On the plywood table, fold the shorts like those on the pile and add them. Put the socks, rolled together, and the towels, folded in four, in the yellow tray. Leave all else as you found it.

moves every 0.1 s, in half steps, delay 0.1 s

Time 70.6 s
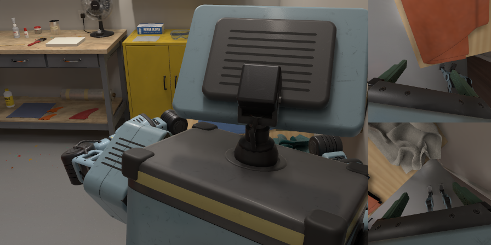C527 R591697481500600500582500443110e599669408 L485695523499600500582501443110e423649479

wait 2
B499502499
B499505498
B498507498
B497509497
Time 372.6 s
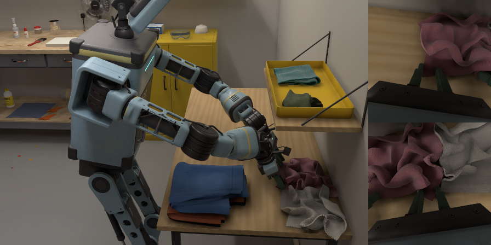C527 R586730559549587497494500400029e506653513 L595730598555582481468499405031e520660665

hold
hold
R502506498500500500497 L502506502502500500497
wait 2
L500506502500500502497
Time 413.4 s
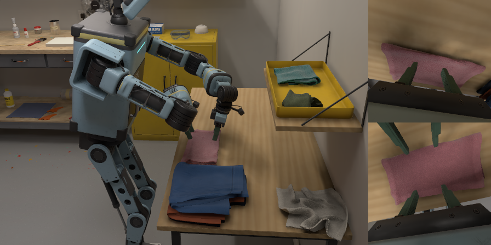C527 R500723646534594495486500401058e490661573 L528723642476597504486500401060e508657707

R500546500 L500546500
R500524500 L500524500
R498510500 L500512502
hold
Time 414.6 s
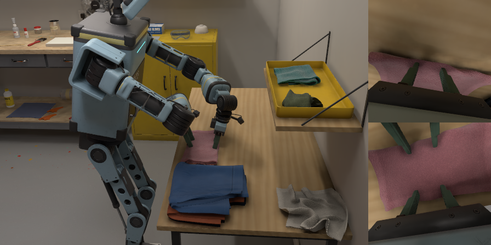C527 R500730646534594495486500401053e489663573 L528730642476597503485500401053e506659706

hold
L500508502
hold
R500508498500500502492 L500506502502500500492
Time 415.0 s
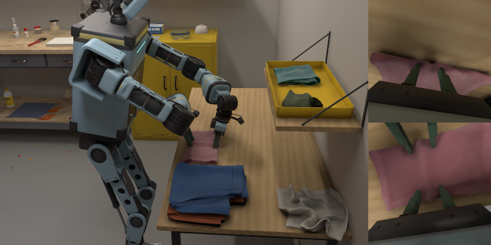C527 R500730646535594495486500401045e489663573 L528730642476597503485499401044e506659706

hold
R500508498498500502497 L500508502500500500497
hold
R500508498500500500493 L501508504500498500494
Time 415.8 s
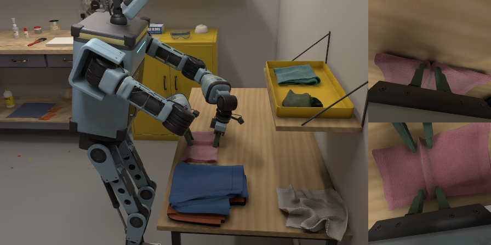C527 R500730646535594495486500401029e489663573 L528730642476597504485500401028e506659706

hold
R500508498500500502490 L499508504502500500490
R500508498500500502490 L499508504502500500490
R500508498500500502493 L500510502500498502492
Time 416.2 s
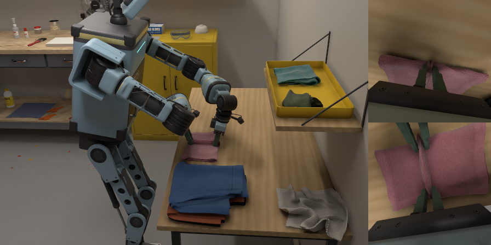C527 R500730646534594495486500401014e489663573 L528730642477597503485500401015e506659706

R500508498500500500493 L500510502500498502492
R500508498500500500493 L501510504502500500495
R498508498498500502495 L501510504502500500495
R498510498498500502495 L501510504502500500495
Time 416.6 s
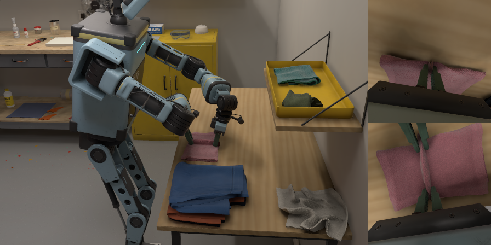C527 R501730646535594495486500401010e489663573 L528730642476597503485500401009e506659706

R498510498500500502495
R498508498
hold
hold
R498498498 L501498504500498500500
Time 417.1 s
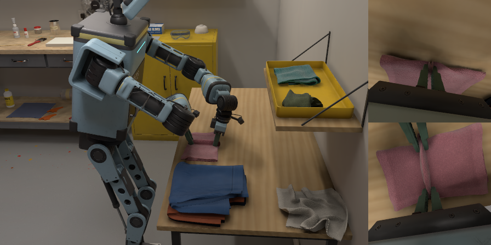C527 R501730646535594495486500401009e489663573 L528730642476597504485500401009e506659705

R498486498 L499484504
R500470500500498502500 L501468504
R500454500 L500454502500498500500e513474511
R500450498 L498450500
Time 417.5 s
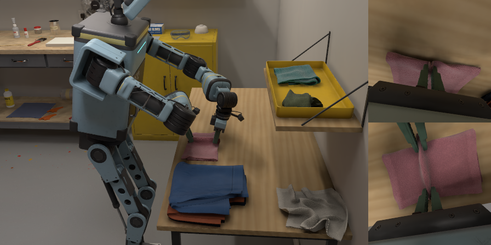C527 R501724646534594496487500401009e490661572 L528724642476597503486500401009e508656708

R500448498498498500500e514470499 L500448500500496500500
R502442498498494500500e518464496 L502442500500494502500
R506436499500492500500e516462490 L504436501501490504500
R507432496500490502500e513460487 L509432504501490504500
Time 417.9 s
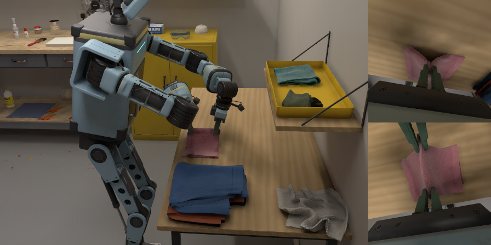C527 R501711645534594497490500400009e493653571 L528711643475597502490500400009e511651711

R511428493500488500500e513458485 L513428503501490504500
R513436493500488500500e511460483 L513434505501488504500
R514448491498488500500e507464484 L515448505499486504500
R518460490498480500500e504466481 L518462506497480503500
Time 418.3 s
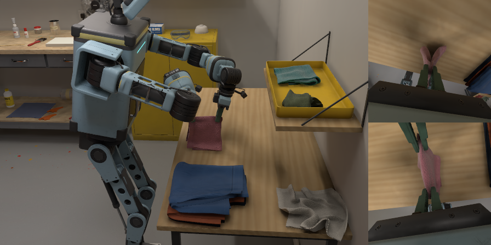C527 R504697644535594499499500400009e496645568 L531697644473596500499500400009e513644712

R520472489496472499500 L520472506496474501500
R524482486494470499500 L520484508494470499500
R527482486494468499500 L525482509491468498500
R529486485494468499500 L525488513494468499500
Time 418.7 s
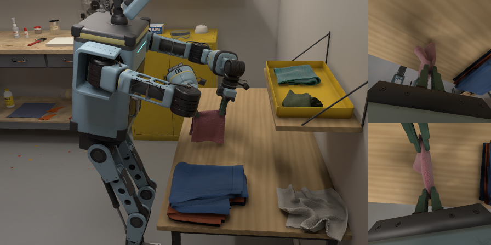C527 R509692641535594503520496402009e495638562 L536692645474596490520495402009e513643718

R533488482494468499500 L525488513494468501500
R534488480494468499500 L525490513494468499500
R535488482493470497500 L525490513494468499500
R535488482493470497500 L522488514494468499500
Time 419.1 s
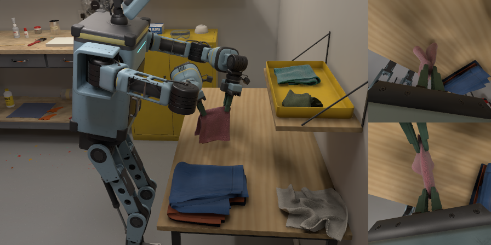C527 R516689637535594507542491410009e494633556 L541689648478595480542491410009e513644723

R533486482494468499500 L519484512492470500500
R531482483494468499500e493470479 L517482511492470500500
R531478483493468497500 L512478509494468499500e497494531
R527472486490468494500 L508472506493468495500e496490536
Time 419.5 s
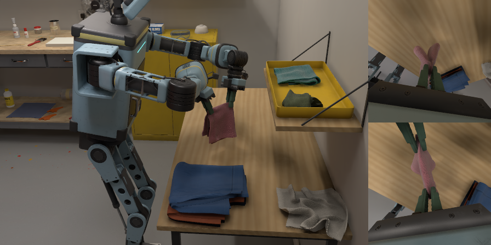C527 R523685633534594511562487422009e492628551 L545685650484594471561487422009e512644730

R527464486492468492500 L504464507492468492500
R530454487491470490500 L502456508493468489500
R530446487491470490500 L503448505493468489500
R530440487491468490500 L503440505491468490500
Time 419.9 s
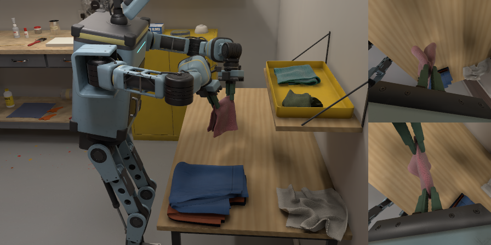C527 R530675630538592513576477439009e491621548 L545675652499593464577478440009e511641737

R530434487491468490500 L501434506491468490500
R526430488491468490500 L499428504493468489500
R523428491491468490500 L499428504493468489500
R521428491491468490500 L501428504491468490500
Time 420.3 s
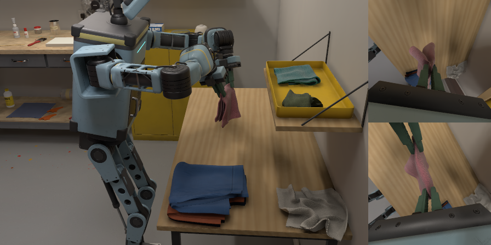C527 R535660628541590517586468460009e488613545 L545660653515591460586468461008e511636742

R519424494491470488500e490460492 L501426504493470489500e504462509
R516420496493478485500e488456494 L500420502495478487500
R516414496494484485500e489458498 L500412502496484484500
R514406497496488482500e489458498 L500404500496488482500
